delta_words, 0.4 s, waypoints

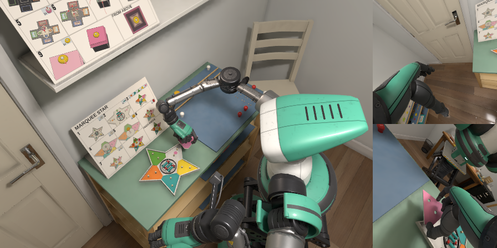R -9 1093 770, 0 100 -8, 90 -4 -43, 41, tips 15 9 116, 15 85 116, 6 45 64, -10 42 57, -22 41 52. L -24 731 208, 0 100 0, 100 0 -4, 96, tips 15 12 123, 21 -106 124, 4 -106 125, -13 -107 122, -28 -104 102. Base. Camera 1158, 0 78 62, 100 0 0

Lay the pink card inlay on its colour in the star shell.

R left 53 down 10 near 40 tipnear 2 ccw 31 tipleft 3 close 16t500506500i501493500m500500500r500500500l500500500 L right 0 cw 1 B500500500
